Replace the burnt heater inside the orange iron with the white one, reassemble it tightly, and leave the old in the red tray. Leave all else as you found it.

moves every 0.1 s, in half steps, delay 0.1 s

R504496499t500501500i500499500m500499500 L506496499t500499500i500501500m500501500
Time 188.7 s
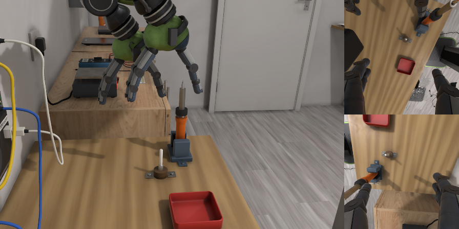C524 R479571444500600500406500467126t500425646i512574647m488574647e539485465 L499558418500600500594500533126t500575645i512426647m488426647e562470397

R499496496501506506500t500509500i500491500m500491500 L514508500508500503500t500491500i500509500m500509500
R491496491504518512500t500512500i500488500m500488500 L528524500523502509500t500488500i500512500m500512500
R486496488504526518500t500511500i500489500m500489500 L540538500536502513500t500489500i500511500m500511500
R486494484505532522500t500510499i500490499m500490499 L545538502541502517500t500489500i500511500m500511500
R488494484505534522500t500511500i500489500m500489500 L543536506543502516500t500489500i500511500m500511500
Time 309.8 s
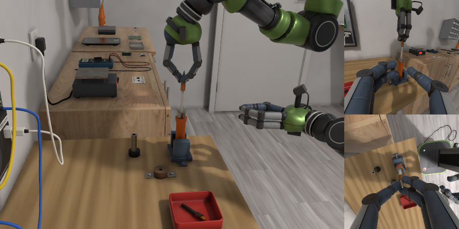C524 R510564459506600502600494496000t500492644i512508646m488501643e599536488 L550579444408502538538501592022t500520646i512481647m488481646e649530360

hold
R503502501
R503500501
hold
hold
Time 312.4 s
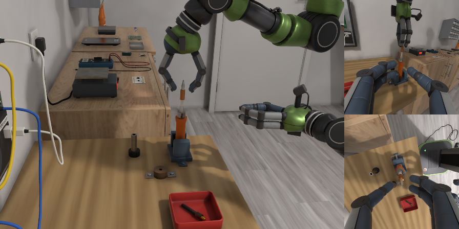C524 R510569459506600502600494496033t500474645i512525646m488524646e601537489 L550579444408502538538501592022t500520646i512481647m488481646e649530360

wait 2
R503494501
R503474501
R498454501
R479446500499502503500
R454456500499506503500
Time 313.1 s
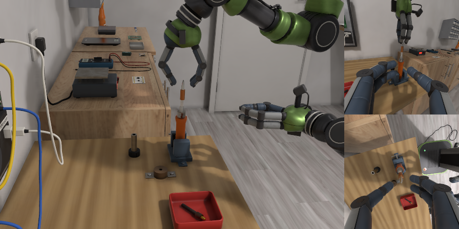C524 R509563459506600501600494495034t500474645i512525646m488525647e598536488 L550579444408502538538501592022t500520646i512481647m488481646e649530360

R425480500500510504500
R402508500500514504500
R391528500498514505500
R391542500499514507500
R408562502499512507500
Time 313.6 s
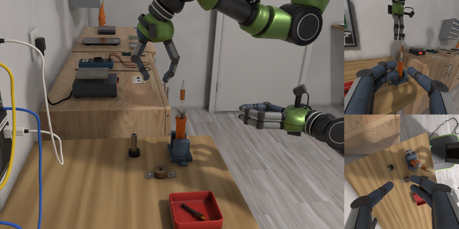C524 R487565458503600500599497486034t500474645i512525646m488525647e582530483 L550579444408502538538501592022t500520646i512481647m488481646e649530360

R430584501499510507500
R460602501
R482612501
R496610500
R503602501
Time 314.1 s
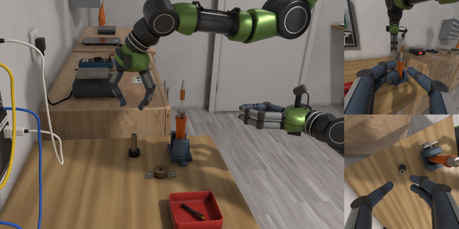C524 R477584458500600500598500481034t500474645i512525646m488525647e576527482 L550579444408502538538501592022t500520646i512481647m488481646e649530359

R503584501
R504564500
R503538501
hold
hold
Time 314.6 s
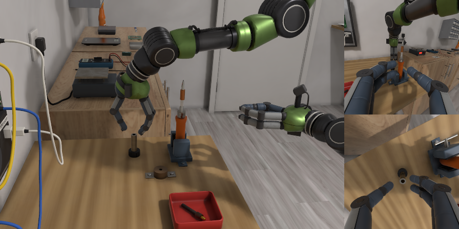C524 R477600458500600500598500482034t500474645i512525646m488525647e575526482 L550579444408502538538501592022t500520646i512481647m488481646e649530359

hold
R501516502t500503500i500496500m500496500
R500532500t500502500i500499500m500498500
R500538500t500507499i500495499m500494499
R502534499t500501500i500499500m500499500
R504522500t500506499i500495499m500495499
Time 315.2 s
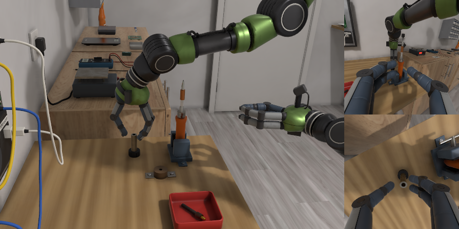C524 R477606458500600500598500482027t500478645i512522646m488522646e573525481 L550579444408502538538501592022t500520646i512481647m488481646e649530360

Rt500499501i500500501m500500501
Rt500503499i500498499m500497499
Rt500497501i500501501m500501501
Rm500501500
Rt500502501i500498501m500497501
Rt500504500i500496500m500495500
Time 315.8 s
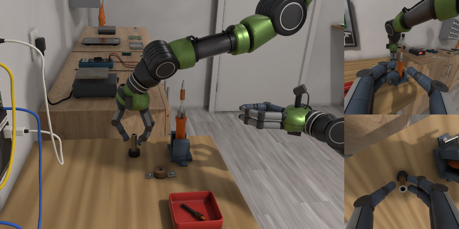C524 R477608458500600500598500482026t500478645i512521647m488520647e573525481 L550579444408502538538501592022t500520646i512481647m488481646e649530359

Rt500505500i500495500
Rt500505500i500495500m500494500
Rt500505500i500495500m500495500
Rt500505500i500495500m500495500
Rt500505500i500495500m500494500
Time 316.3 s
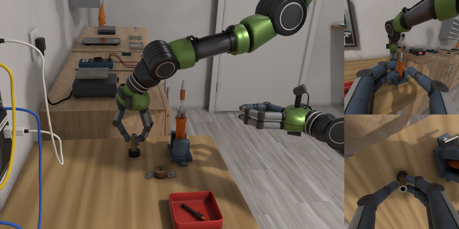C524 R477608458500600500598500482011t500485645i512514647m488513647e573525481 L550579444408502538538501592022t500520646i512481647m488481646e649530360

Rt500503500i500495500m500497500
Rt500499500i500495500m500500499
Rt500505498i500496499m500495498
Rt500511495i500494497m500491496
Rt500512495
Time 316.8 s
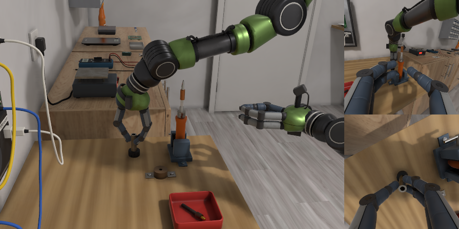C524 R477608458500600500598500482007t500487646i512510647m488511647e573525481 L550579444408502538538501592022t500520646i512481647m488481646e649530360

R501496502
R501488502i500494497
R501478502i500493497m500491497
R501466502
R503456501
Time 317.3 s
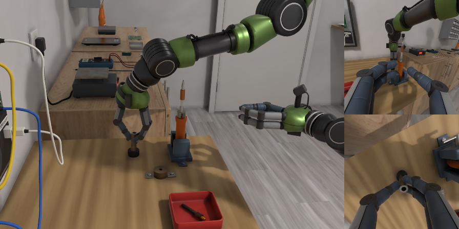C524 R477606458500600500598500482005t500489645i512510646m488511647e574526481 L550579444408502538538501592022t500520646i512481647m488481646e649530360

R507446501
R510438501
R517430502
R526428502
R530432502
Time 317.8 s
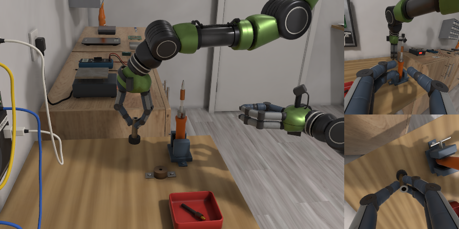C524 R479592459499600500598501481005t500489645i512510646m488511647e579529483 L550579444408502538538501592022t500520646i512481647m488481646e649530360

R530438502t500511496i500492497m500489496
R526446502t500512495i500491496m500488495
R523456501t500513495i500490496
R514472501
R508488502
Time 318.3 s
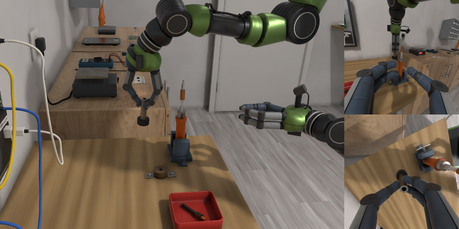C524 R485580459499600500598501482004t500489645i512510646m488511647e584531484 L550579444408502538538501592022t500520646i512481647m488481646e649530360

hold
Rt500508497i500494498m500490496
hold
L503498501
R503490501e497492499 L503490501e499494498
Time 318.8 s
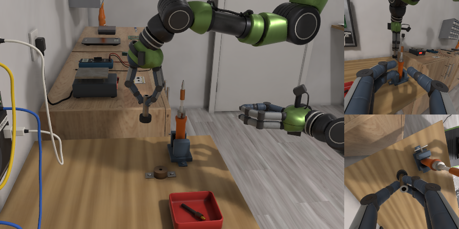C524 R485579459500600500598500482004t500489645i512510646m488511647e584531484 L550579444408502538538501592022t500520646i512481647m488481646e649530360

R503478501e497480499 L503478501e499480498
R502462499e497464499 L501462502e498464501
R502448499e497452499 L503450501e500454500
R501436502e497448499 L503438501e503448496
R501438502e497448499 L503440501e503448496
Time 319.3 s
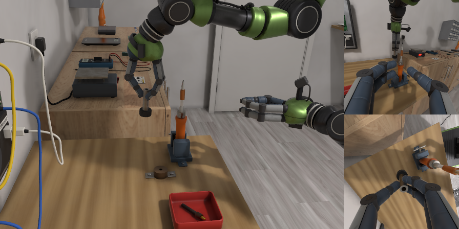C524 R485572459500600500598500482004t500489645i512510646m488511647e584524484 L550572444408502538538501592022t500520646i512481647m488481646e649522359

R503444501e497450499 L503446501e500450500
R503450501e497450499 L503452501e498452501
R503448501e497450499 L501450502e500452500
R503450501e498450501 L501450502e498452501
R503450501e498450501 L501448502e500450500
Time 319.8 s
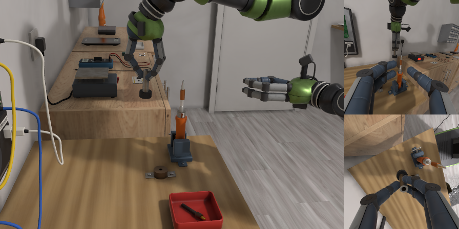C524 R485560459500600500598500482004t500489645i512510646m488511647e584512484 L550560444408502538538501592022t500520646i512481647m488481646e649510359

R503452501e498450501 L503452501e498450501
R503450501e497450499 L503452501e498450501
R501452502e498450501 L503454501e498452501
R501460502e498450501 L502462499e496454505
R501476502e500464500 L502476499e496468505
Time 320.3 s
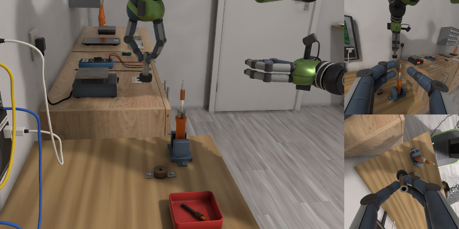C524 R485549459500600500598500482004t500489645i512510646m488511647e584501484 L550549444408502538538501592022t500520646i512481647m488481646e649499359

R503490501
hold
hold
hold
R505496502
R524498503499500498500
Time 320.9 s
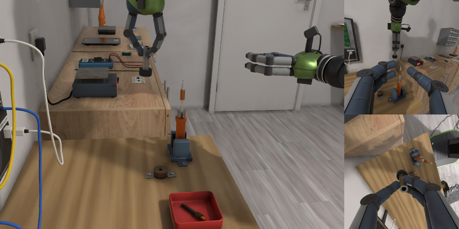C524 R485547459500600500598500482004t500489645i512510646m488511647e584499484 L550547444408502538538501592022t500520646i512481647m488481646e649497360

R546498505
R569500506498500496500
R582500508497500495500 L504498503
R583500507495500496500
R576500507
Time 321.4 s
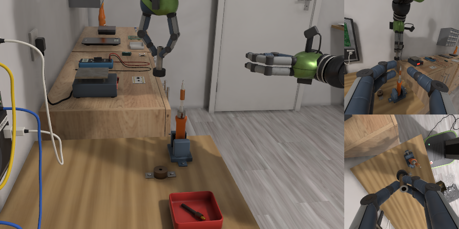C524 R498547460502600499598498481004t500489645i512510646m488511647e596503488 L550547444408502538538501592022t500520646i512481647m488481646e649497359

R562500505498500496500
R548500504
R529504503
R513510502499500498500
R503516501
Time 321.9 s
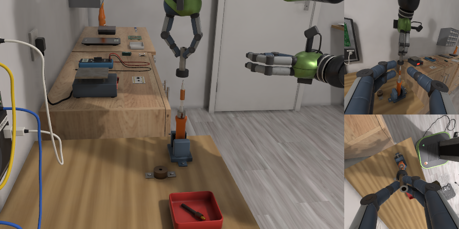C524 R509548461504600498598496482004t500489645i512510646m488511647e604505490 L550547444408502538538501592022t500520646i512481647m488481646e649497360

R501520502
R503524501
R503526501
R503528501
R503526501
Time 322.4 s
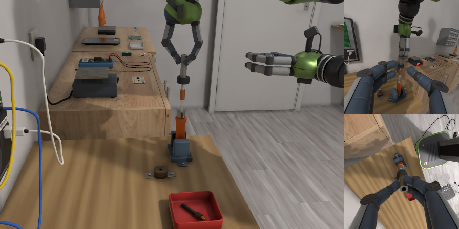C524 R509553461504600497598495482004t500489645i512510646m488511647e604505491 L550547444408502538538501592022t500520646i512481647m488481646e649497360

R503518501
hold
hold
hold
R502502499
R502508499
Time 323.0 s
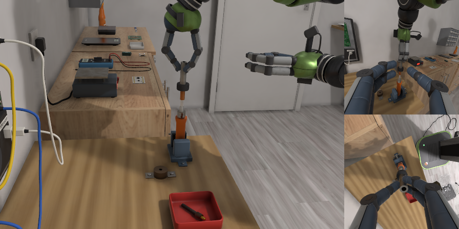C524 R509557461504600497598495482004t500489645i512510646m488511647e604505491 L550547444408502538538501592022t500520646i512481647m488481646e649497360

R502512499
R501514502
R501516502
R503516501
hold
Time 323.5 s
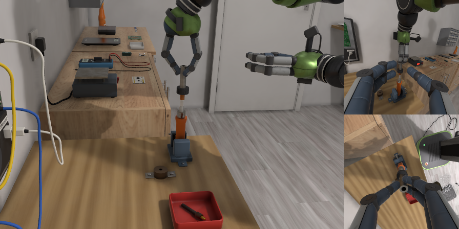C524 R509560461504600497598495482005t500489645i512510646m488511647e604505491 L550547444408502538538501592022t500520646i512481647m488481646e649497360

hold
hold
R503510501
R501522502
R501530502
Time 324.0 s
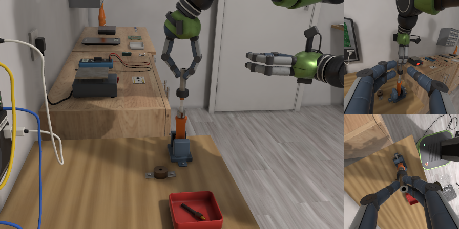C524 R509561461504600497598495482005t500489645i512510646m488511647e604505491 L550547444408502538538501592022t500520646i512481647m488481646e649497360

R501530502
R503528501
R503524501
R502520499
R503518501
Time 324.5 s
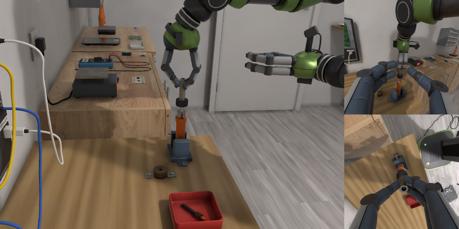C524 R509569461504600497598495482005t500489645i512510646m488511647e604505491 L550547444408502538538501592022t500520646i512481647m488481646e649497360

R503516501
R503514501
R503514501
R502512499
R500508500
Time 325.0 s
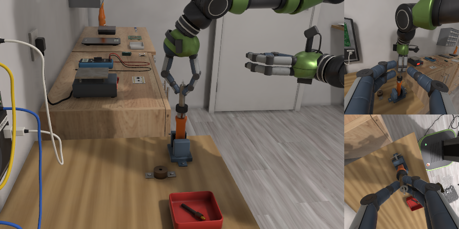C524 R509572461504600497598495482004t500489645i512510646m488511647e604505490 L550547444408502538538501592022t500520646i512481647m488481646e649497360

hold
R503500501
hold
hold
R503500501t500504498i500497499m500495498
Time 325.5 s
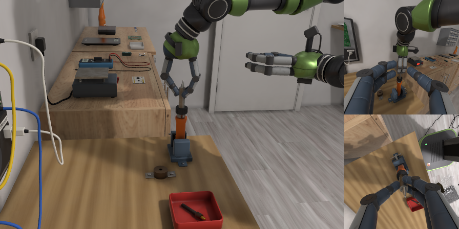C524 R509574461504600497598495482004t500489645i512510646m488511647e603505490 L550547444408502538538501592022t500520646i512481647m488481646e649497360

Rt500500501i500499500m500499500
Rt500499500i500502500m500502500
R503500501t500498500i500503500m500503500
R501502502t500497499i500504500m500504500
R503502501500498500500t500492500i500508500m500508500
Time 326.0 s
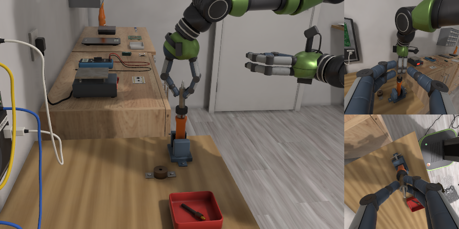C524 R509574461504600497598495482010t500486646i512513647m488514647e603505490 L550547444408502538538501592022t500520646i512481647m488481646e649497360

R503508501502486504500t500485500i500517500m500516499
R504518500503472505500i500514500m500513499
R506530499504462507500i500509500
R506536499502462508500m500503500
R506542499502474504500
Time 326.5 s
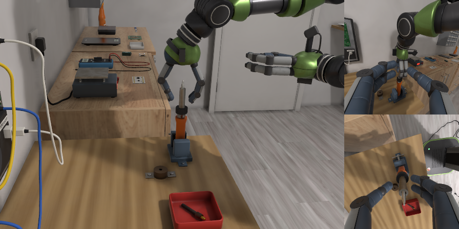C524 R509578461502600500600498499039t500472646i512527647m488528646e605505491 L550547444408502538538501592022t500520646i512481647m488481646e649497360

R504542500501486502500
R504530500
hold
hold
hold
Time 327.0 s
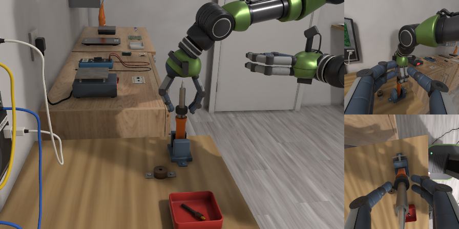C524 R510585461501600500600499508040t500471646i512527647m488528647e605505491 L550547444408502538538501592022t500520646i512481647m488481646e649497359

Rt500505500i500495500m500496500
Rm500495500
R501500502500502500500t500505500i500495500m500495500
Rt500505500i500495500m500495500
Rt500505500i500495500m500495500
Rt500501500i500495500m500495500
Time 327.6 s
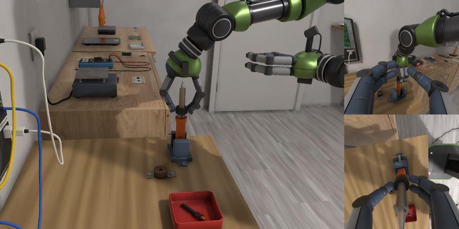C524 R510585461500600500600499507028t500477646i512521647m488522647e605505491 L550547444408502538538501592022t500520646i512481647m488481646e649497360

Rt500499500i500494500m500495500
R504498500500508500500t500507497i500495498m500496498
R504500500500538500500t500521492i500486495m500487495
R502500499500572500500t500532484i500479490m500479491
R502500499500602500500t500535482i500477489m500477490
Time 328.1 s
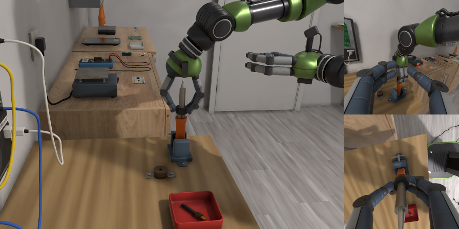C524 R510585461501600500600499494023t500478645i512517646m488518646e603505490 L550547444408502538538501592022t500520646i512481647m488481646e649497360

R502500499501620502500
R504500498501630502500t500532484
R502500499501632502500m500476490
R501500497500634500500
R501500497502634499500
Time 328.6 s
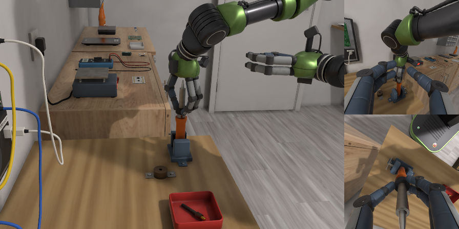C524 R510585461500600499562499422021t500480644i512517646m488518646e594502484 L550547444408502538538501592022t500520646i512481647m488481646e649497359

R499500498502634499500
R499498498502634499500
R499498498502634499500
R500498500499634498500
R498500501499634498500
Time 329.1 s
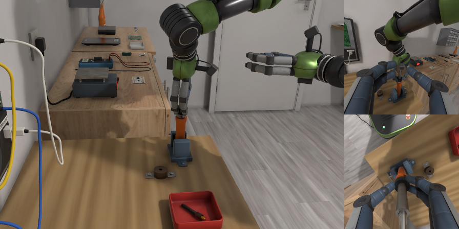C524 R510585461499600500464500407021t500480644i512517646m488518646e575493477 L550547444408502538538501592022t500520646i512481647m488481646e649497360

R498500501499634498500
R498498501499634498500
R498498501500634500500
R499500503500634500500
R499500503498634501500
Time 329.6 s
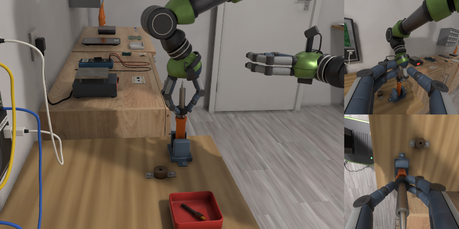C524 R510585460500600501401500484021t500480644i512517646m488518646e564487480 L550547444408502538538501592022t500520646i512481647m488481646e649497359

R499500503498634501500
R499500503498634501500
R502500504498634501500
R502500504498636501500
R502500504498636501500
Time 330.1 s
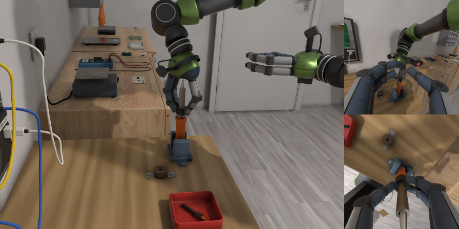C524 R510585460500600501444499583021t500480644i512517646m488518646e580498490 L550547444408502538538501592022t500520646i512481647m488481646e649497359

R502498504498634501500
R504498503499634503500
R504498503499634503500
R504498503497610504500
R503498501497564504500
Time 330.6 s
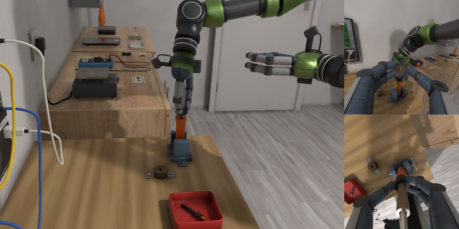C524 R510585461501600501543499590021t500480644i512517646m488518646e599504492 L550547444408502538538501592022t500520646i512481647m488481646e649497359

R503498501499526503500
hold
hold
hold
Rt500516494i500488496m500487496
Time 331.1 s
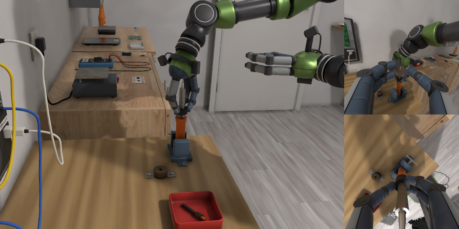C524 R510585461500600500560500580020t500480644i512517646m488518646e601505493 L550547444408502538538501592022t500520646i512481647m488481646e649497359

Rt500499500i500499500m500499500
Rt500498500i500501500m500501500
R503498501500492500500t500498500i500502500m500502500
R503500501502452499500t500498500i500503500m500504500
R503500501502410499500t500495500i500508500m500507500
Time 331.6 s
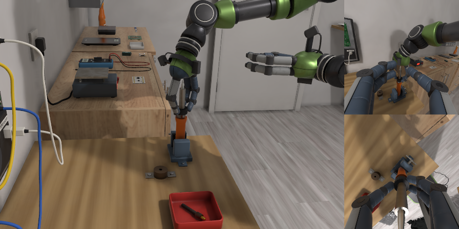C524 R510585461500600500552500585027t500476645i512520646m488521647e600504493 L550547444408502538538501592022t500520646i512481647m488481646e649497359

R502498499500380500500t500493500i500509500m500507500
R500498500497370499500t500493501i500507500
R500496500497368499500t500498501i500503500
R500498500499368498500
R502498499499366498500t500502500
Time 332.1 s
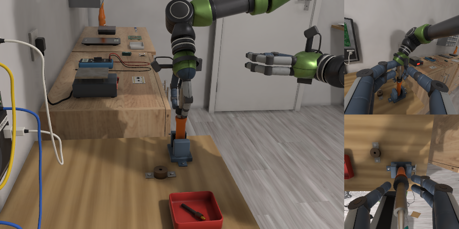C524 R510586461499600500458500591041t500470646i512528647m488528647e582499490 L550547444408502538538501592022t500520646i512481647m488481646e649497359

R502496499502366499500
R502496499502368499500
R502496499502368499500
R502496499501368497500
R504496498501368497500
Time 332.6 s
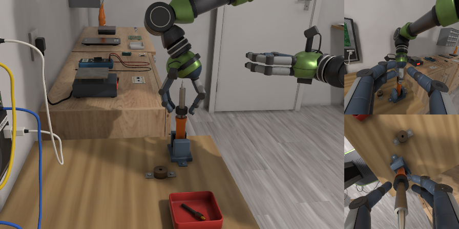C524 R510585461499600500400499509040t500471645i512528647m488528647e566488482 L550547444408502538538501592022t500520646i512481647m488481646e649497359

R504498498500368500500
R503498501500368500500
R503498501500368500500
R503498501502368499500
R505500502503368501500
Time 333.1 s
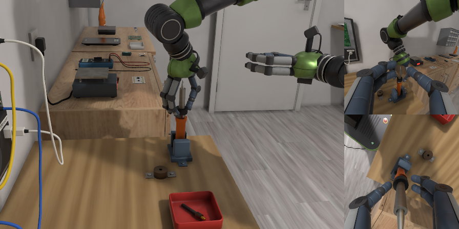C524 R510585460500600499434499425040t500471645i512528647m488528647e568489477 L550547444408502538538501592022t500520646i512481647m488481646e649497359

R504498503501368502500
R504498503501368502500
R504498503500368500500
R503500501501368502500
R503500501501368502500
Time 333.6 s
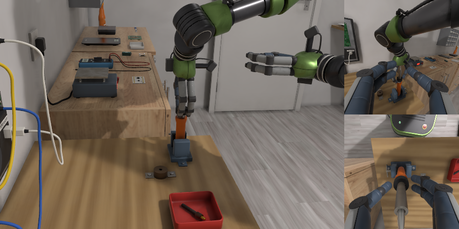C524 R510585460501600499532499405040t500471645i512528647m488528647e586499480 L550547444408502538538501592022t500520646i512481647m488481646e649497359

R504500503501368502500
R504498503501370502500
R502498504498378501500
R501498502498386501500
R499498503499412503500
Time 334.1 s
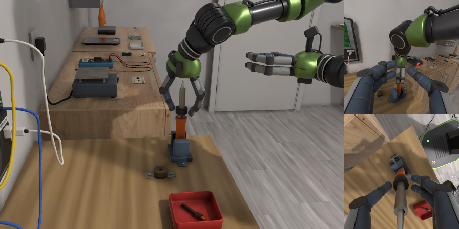C524 R510585460502600500599498485040t500471645i512528647m488528647e603505490 L550547444408502538538501592022t500520646i512481647m488481646e649497360

R499498503499448503500
hold
hold
hold
hold
